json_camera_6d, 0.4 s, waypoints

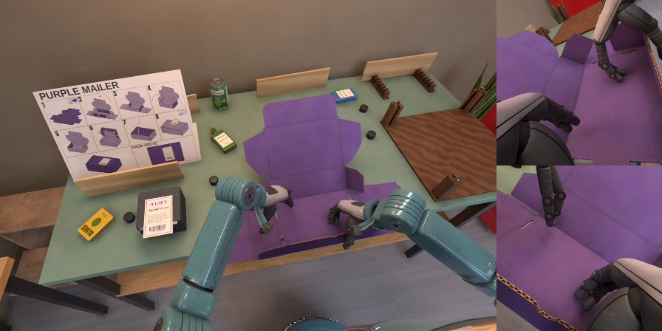R 250 182 711, -12 79 60, -17 -61 77, 65, tips 15 6 124, 21 89 126, 4 82 124. L 79 140 724, 11 70 71, -69 57 -45, 96, tips 16 11 123, 21 -105 125, 4 -105 125. Base. Camera 1517, -4 -59 -81
{"right": {"position": [0.250, 0.182, 0.711], "rotation": [-0.977, 0.008, -0.213, -0.174, -0.609, 0.774], "gripper": 0.065, "thumb": [0.015, 0.006, 0.124], "index": [0.021, 0.089, 0.126], "middle": [0.004, 0.082, 0.124]}, "left": {"position": [0.079, 0.140, 0.724], "rotation": [0.715, 0.442, -0.542, -0.691, 0.566, -0.450], "gripper": 0.096, "thumb": [0.016, 0.011, 0.123], "index": [0.021, -0.105, 0.125], "middle": [0.004, -0.105, 0.125]}, "base": [0.000, 0.000, 0.000]}

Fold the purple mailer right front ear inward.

{"right": {"position": [0.251, 0.187, 0.716], "rotation": [-0.977, 0.007, -0.211, -0.174, -0.594, 0.786], "gripper": 0.076, "thumb": [0.015, 0.006, 0.125], "index": [0.020, 0.089, 0.125], "middle": [0.003, 0.107, 0.126]}, "left": {"position": [0.032, 0.141, 0.720], "rotation": [0.840, 0.167, -0.516, -0.487, 0.649, -0.584], "gripper": 0.096, "thumb": [0.016, 0.012, 0.123], "index": [0.021, -0.105, 0.125], "middle": [0.005, -0.106, 0.126]}, "base": [0.000, 0.000, 0.000]}
